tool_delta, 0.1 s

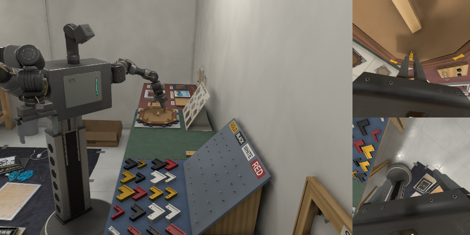R -486 471 952, 0 100 0, -67 0 -74, 110. L -67 771 2164, 28 91 31, -74 0 67, 14. Base. Camera 1643, 2 37 93, 100 -5 0

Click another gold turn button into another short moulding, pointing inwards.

R500500500 L500500505500500500500 B500500500
